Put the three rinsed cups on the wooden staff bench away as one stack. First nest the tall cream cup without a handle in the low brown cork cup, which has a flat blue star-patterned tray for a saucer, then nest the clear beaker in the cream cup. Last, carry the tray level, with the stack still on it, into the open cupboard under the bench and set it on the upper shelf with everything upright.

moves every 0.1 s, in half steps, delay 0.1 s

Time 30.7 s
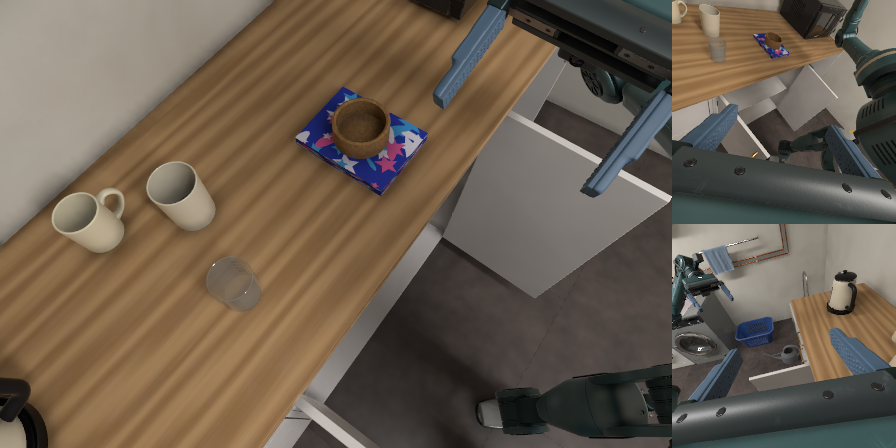C565 R525562294440539430424498564110e585607354 L517588189507551586598479504110e563606113

hold
R500506500 L500506500
R500518500e500520500 L500518500e500518500
R500536500e500536500 L500536500e500536500
R500550500e498550499 L500550500e500548500
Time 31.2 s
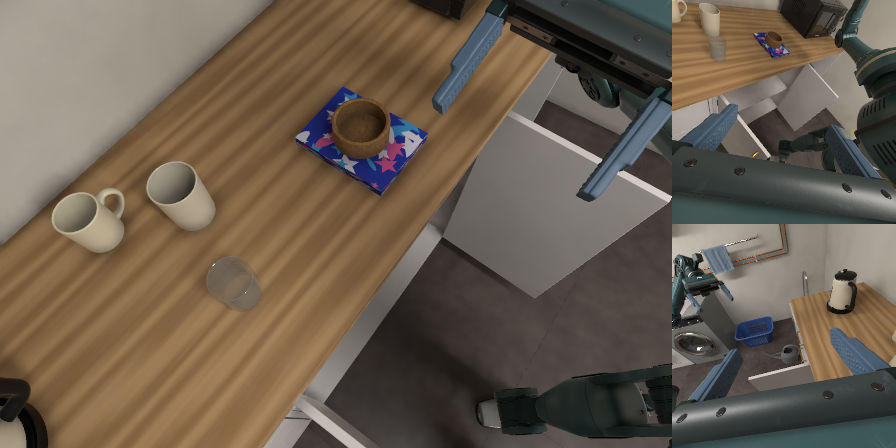C565 R526564294440539430424498564110e585609354 L517591189507551585598479504110e563608112

R500554500e497556496 L500554500e503550499
R500544500e498546499 L500544500e501542498
R500542500e500540500 L500540500e500540500
R500536500e503534502 L500536500e497540501
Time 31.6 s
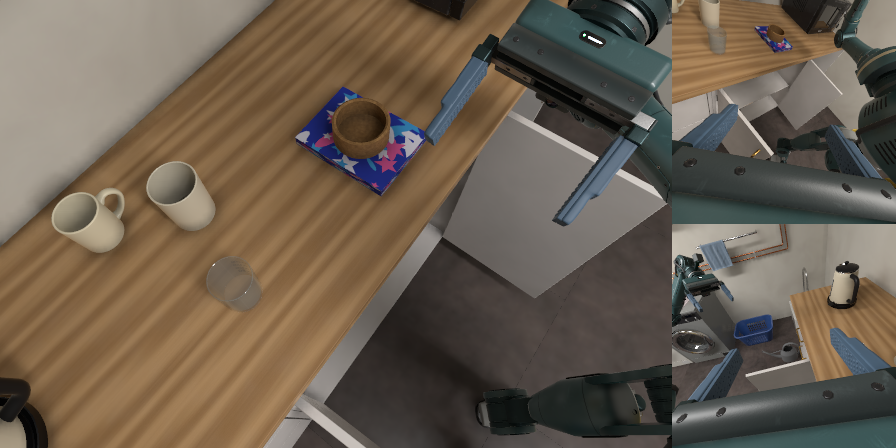C565 R525574294440539430424498564110e584619354 L517601189507551586598479504110e564618112

R500526500e504522505 L500526500e496532503
L500510500
hold
hold
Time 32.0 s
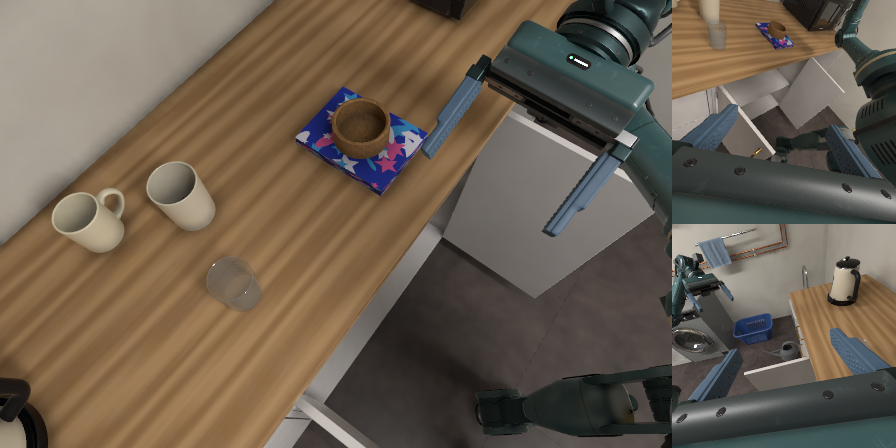C565 R525579294440539430424498564110e585624355 L517605189508551586598479504110e563624113

hold
hold
R474518510500508500500
R448534524501514498500
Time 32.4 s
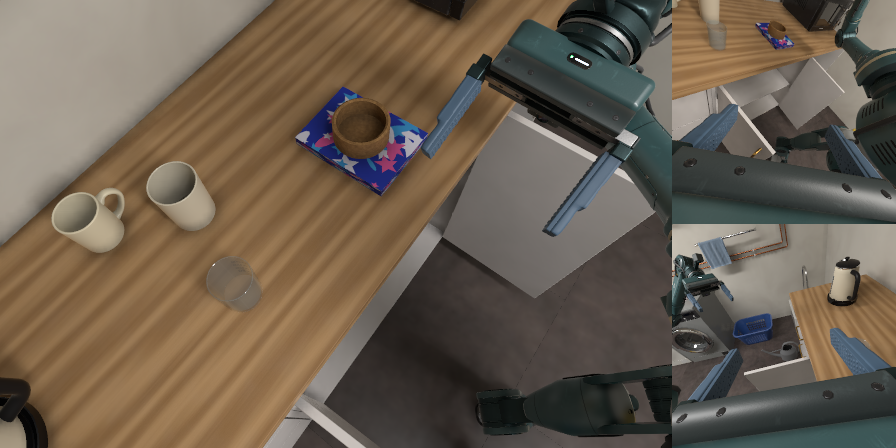C565 R525579294440539430424498565110e585624355 L517605189508551586598479504110e563624113

R424550533501520498500
R412558538501526498500
R406562541503528499500
R405562543503528499500
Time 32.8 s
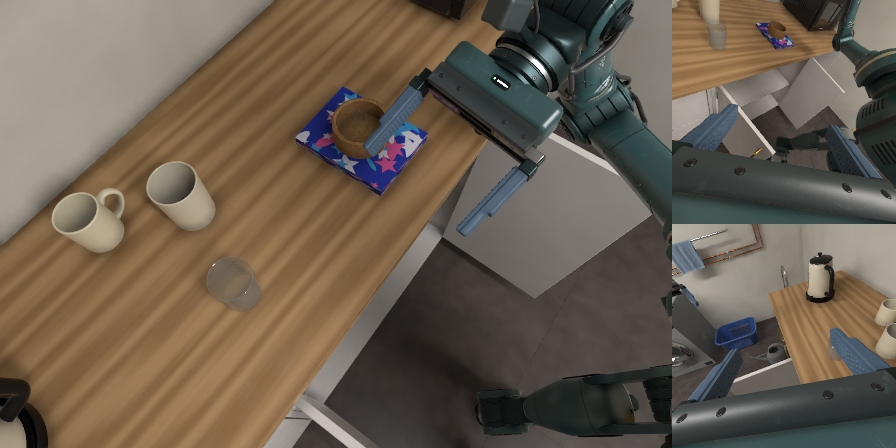C565 R509589301430540441435499576110e585629353 L517605189507551586598479504110e563624113

R405562543501528498500
R408560542501528498500
R408560542501528498500
R410558542501526498500
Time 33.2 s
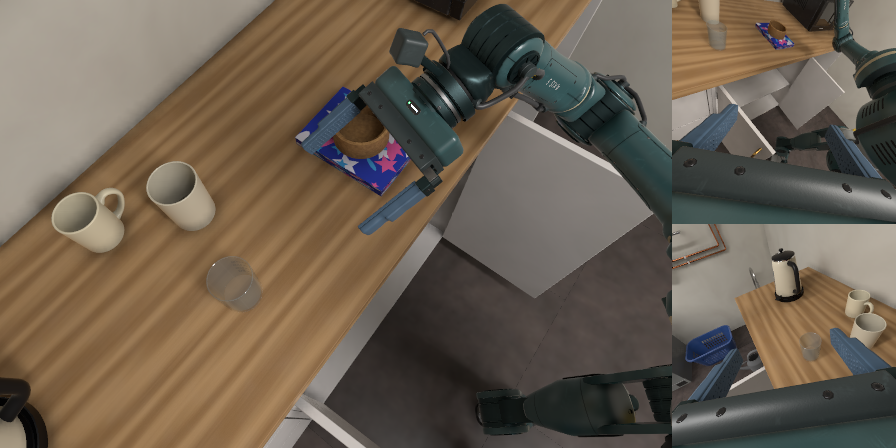C565 R489602309421542456451499587110e585629354 L517605189507551586598479504110e563624113

R429546533500522500500e504454509
R450530525500516500500e510446510
R462524518500512500500e519402511
R464522519500512500500e527362506
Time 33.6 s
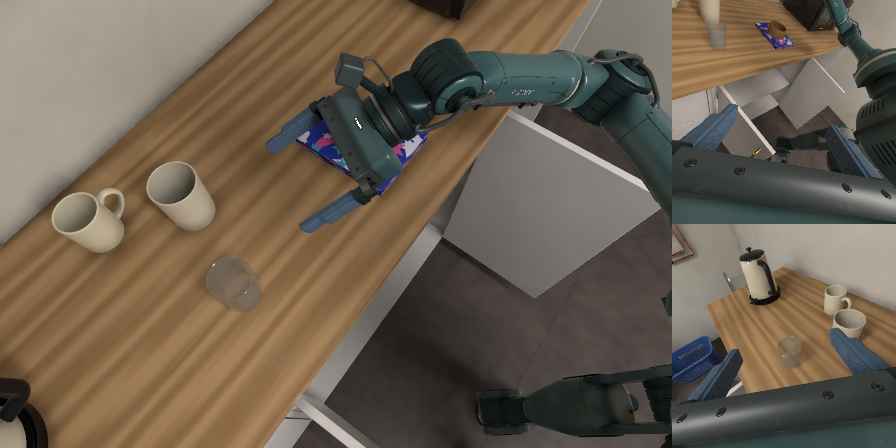C565 R475611315416543467463499593110e586620355 L517605189507551586598479504110e563624113

R461528520501512498500e505366491
R447536530500518500500e478378474
R430550534501522498500e447390459
R428554535501526498500e430408449
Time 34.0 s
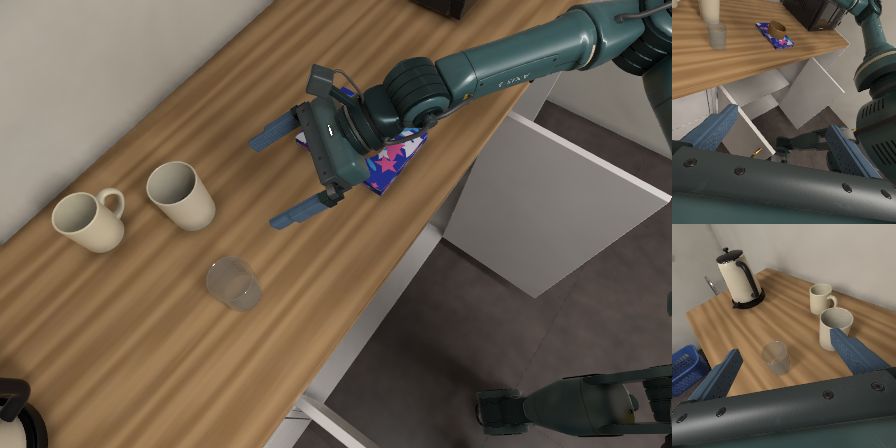C565 R465617320413543477474499596110e587594354 L517605189507551586598479504110e563624112

R431556530501526498500e425456458
R433560529499528497500
R434566536499534497500
R440570542499540497500e432550483
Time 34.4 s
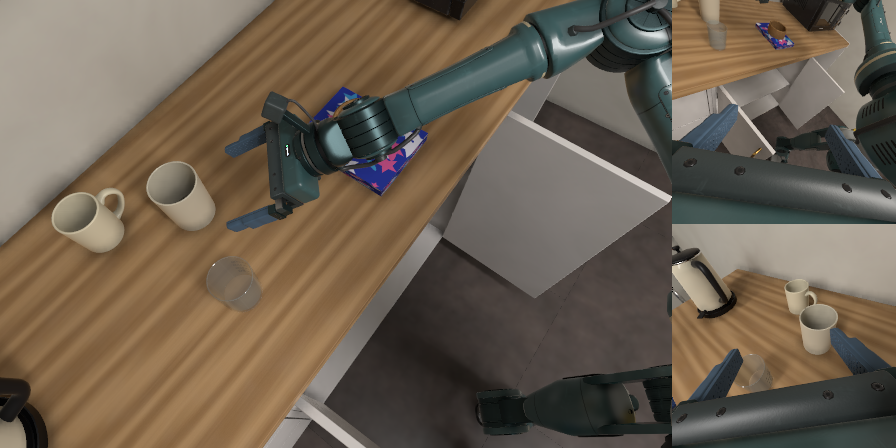C565 R451630326411546494493499600110e572583345 L517605189507551586598479504110e563624112

R450566541498540499500e436540476
R459558532500536500500e441526470
R474544527500530500500e454514472
R485528519500522500500e467506477
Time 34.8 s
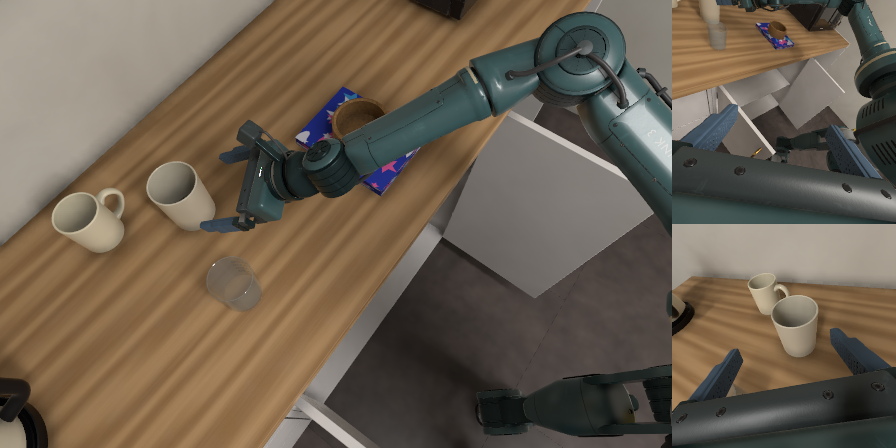C565 R441643333413547517519500598110e558591340 L517605189507551585598479504110e563624112

R494512510e484500487
hold
R499498502
hold
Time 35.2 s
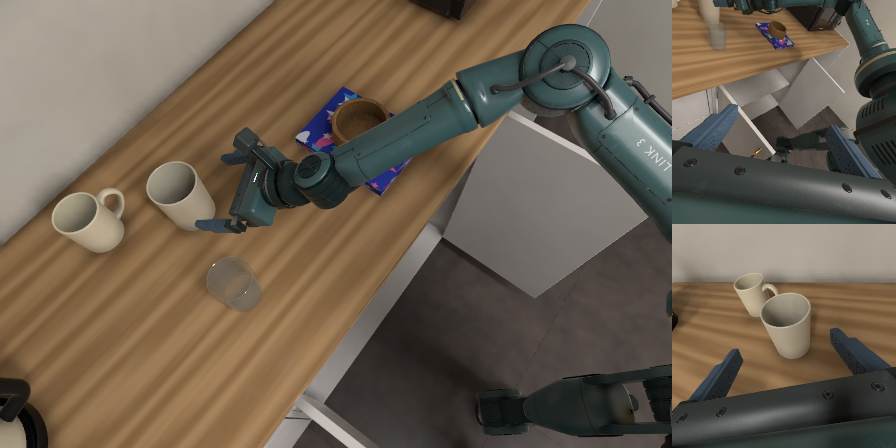C565 R439646335415547522525500597110e554592337 L517605189507551586598479504110e563624113

hold
R502498505
R504492514502502501500
R508482527503504502500
R511474538505506503500
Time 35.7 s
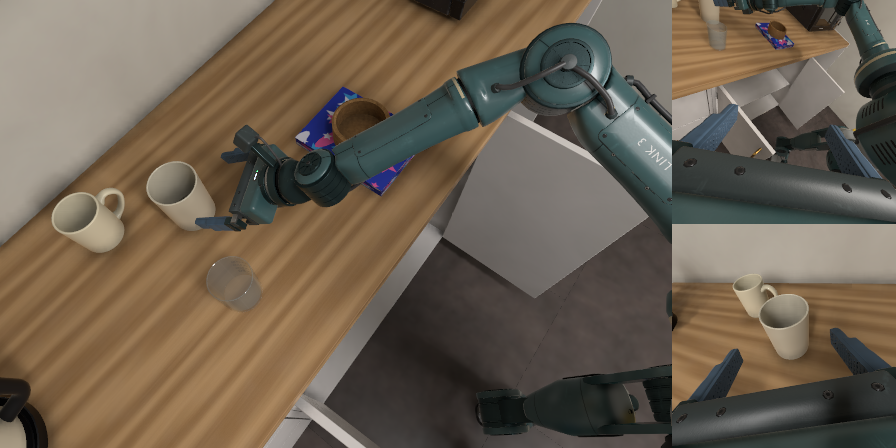C565 R439645336415547523526500597110e555592337 L517605189507551586598479504110e563624113

R516466550507508504500e524486514
R520464562507510504500e528486516
R525458569507510504500e532490520
R531458577507512504500e538490521
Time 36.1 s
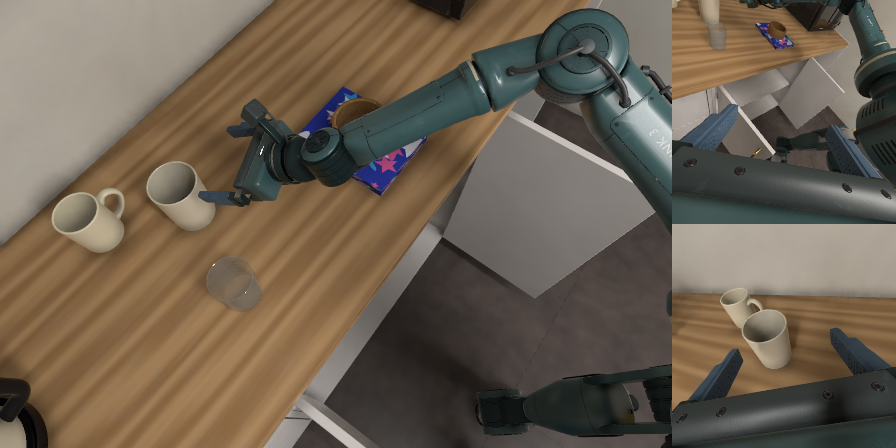C565 R443639346415543530531496595110e559590340 L517605189508551586598479504110e563624113

R538456581507514504500e542492523
R544460584507516504500e547498526
R551466586507516504500e549504527
R555474586505514503500e552508527
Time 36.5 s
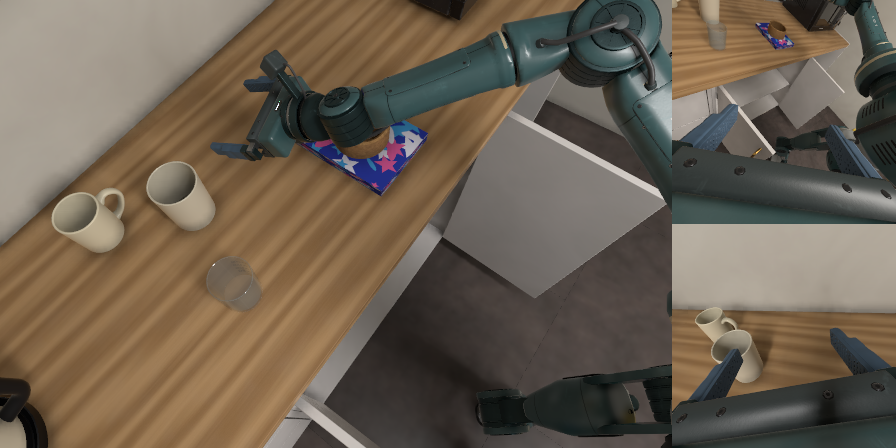C565 R450630363417540539540493591110e568588345 L517605189508551586598479504110e563624112

R555482581502514501500e552516527
R556492572500514500500e550522526
R553504564500514500500e546530524
R549514552498510499500e544532520
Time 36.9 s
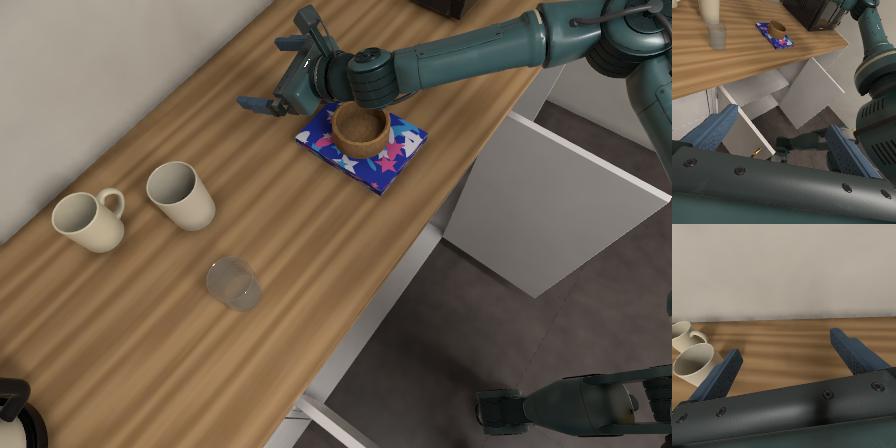C565 R462626379421538548549492587110e579591351 L517605189508551586598479504110e563623112

R542524540494508499500
R535532524492506498500
R525538509492504498500e523552513
R513540493493500496500e513556510
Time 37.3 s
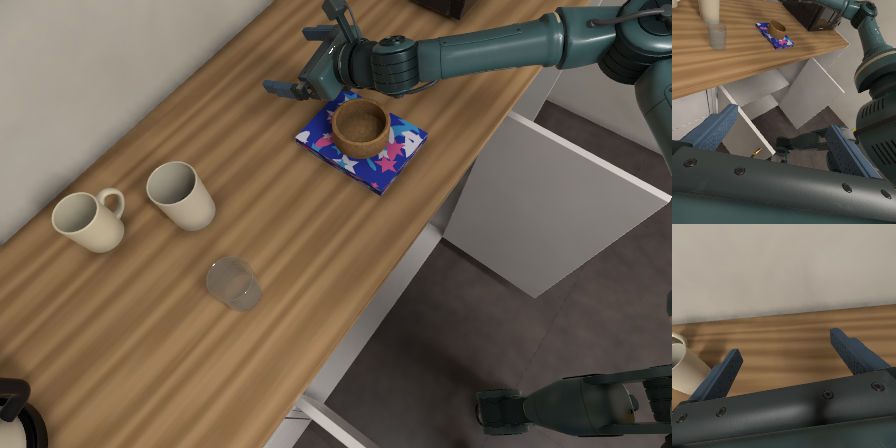C565 R471631388424541551554494584110e587599355 L517605189508551586598479504110e563624112

R503540479493496496500e505558507
R493538467493494496500
R482532454492490498500
R475528447494488499500e483544497
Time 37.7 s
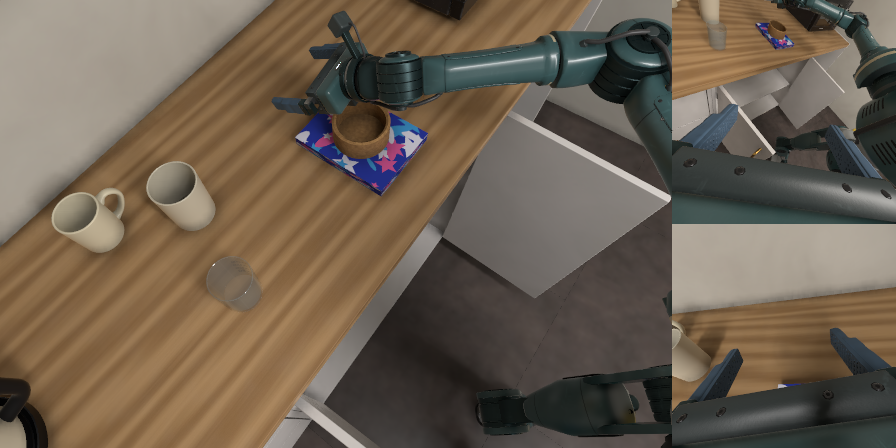C565 R472639384424545547552497585110e588610356 L517605190508551586598479504110e563624112

R468520439496486500500e481542494
R464512434496486500500e473534492
R465508432497484498500e475528491
R465500432498484499500e474524490
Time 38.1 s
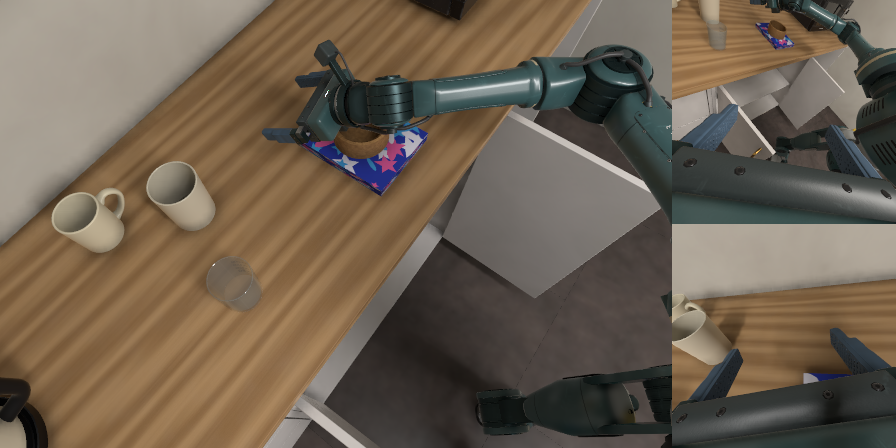C565 R466644372421548538544500590110e584619355 L517605189507551586598479504110e563624112

R468496434500486500500e474518490
R470492440501486503500
R475490447501488503500
R478492453500490500500e480510491
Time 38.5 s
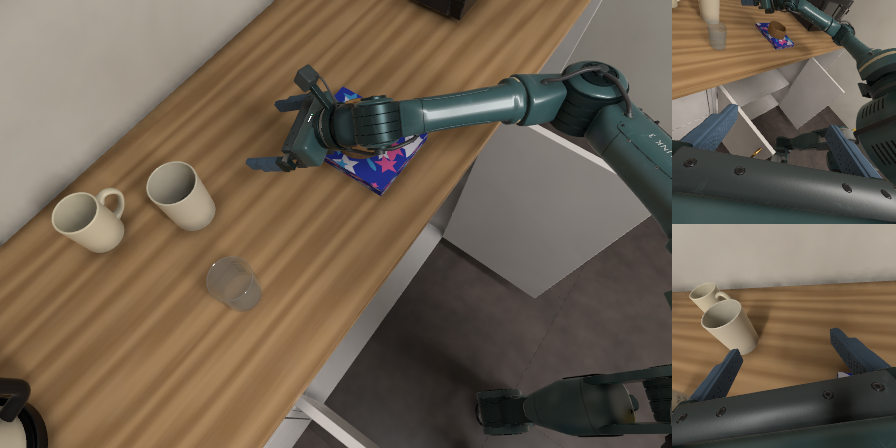C565 R459643358417548529534501594110e579623353 L517605189507551586598479504110e563624112

R482490462502492501500e485502494
R487492474502492501500
R493496484
R497498494
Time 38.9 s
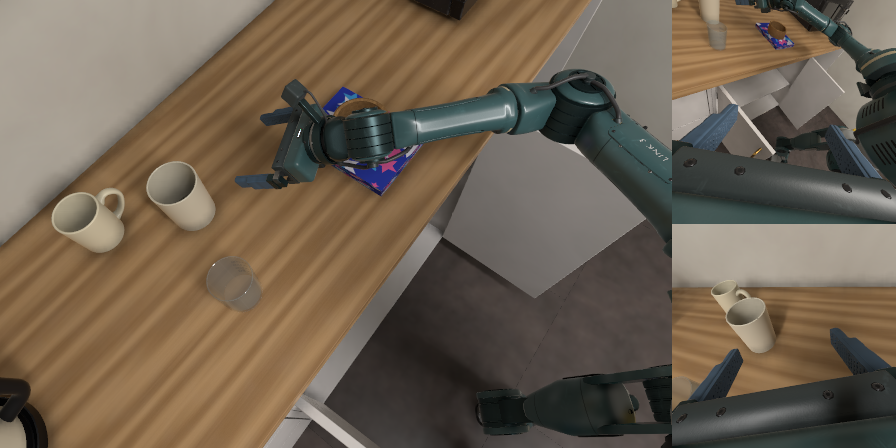C565 R455642350415547524527500596110e575625351 L517605189507551586598479504110e563624112

hold
hold
R476506489
R451514477
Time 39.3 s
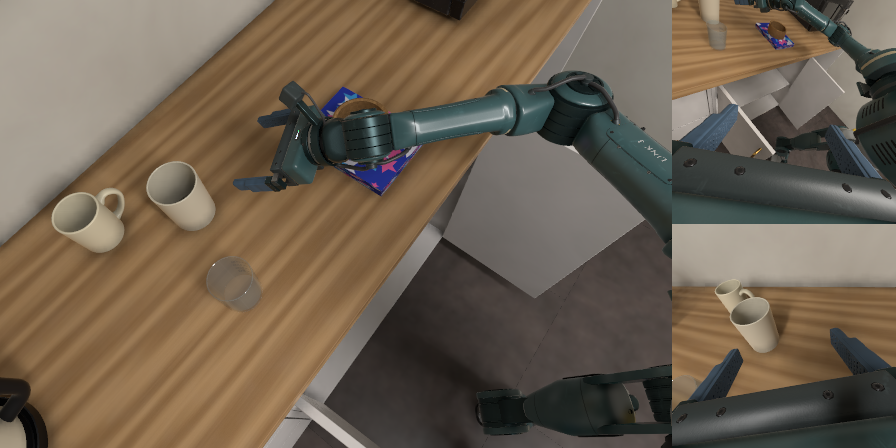C565 R454641349415547524527500596110e575625351 L517605189507551586598479504110e563624112

R428524464
R421526465
R418526466
R421526474501502503500
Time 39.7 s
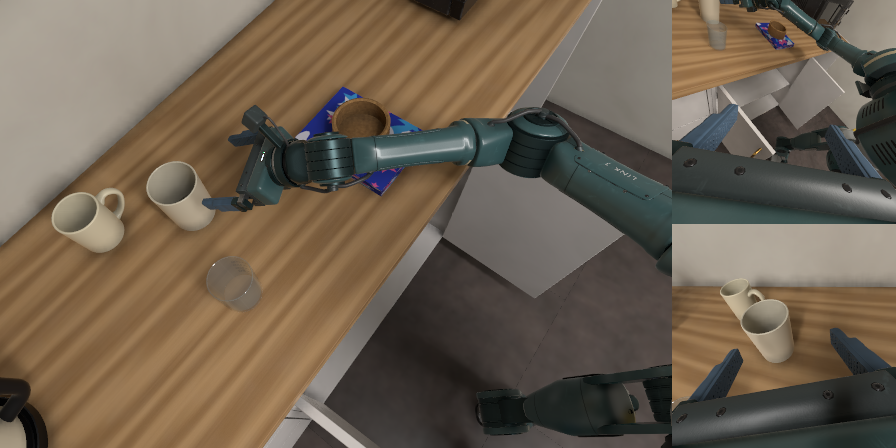C565 R440646342415548523526500596110e562633342 L517605190507551585598479504110e563624113

R424530488
R432532503
R436532517
R438532520
